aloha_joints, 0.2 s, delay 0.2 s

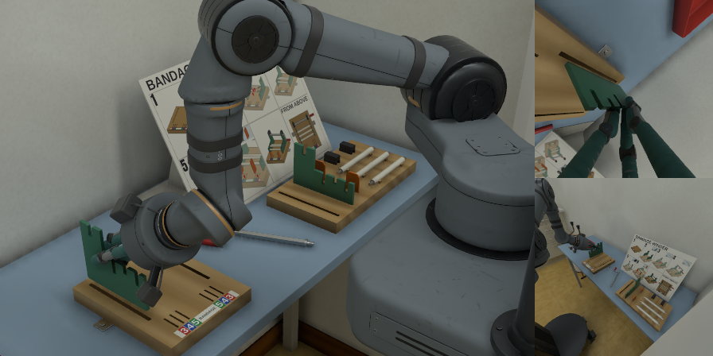R joints 41 -97 63 116 73 -62 15, 593 151 101, 80 -1 -59, 1 100 0, 11. Torso joints 770. Base. Camera -183 723 766, 54 -68 -49, -78 -62 0
[0.721, -1.688, 1.091, 2.029, 1.278, -1.079, 0.269, 0.09, 0.770, 0.000, 0.000, 0.000]

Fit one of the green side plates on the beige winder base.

[0.720, -1.691, 1.109, 2.020, 1.278, -1.085, 0.280, 0.00, 0.770, 0.000, 0.000, 0.000]
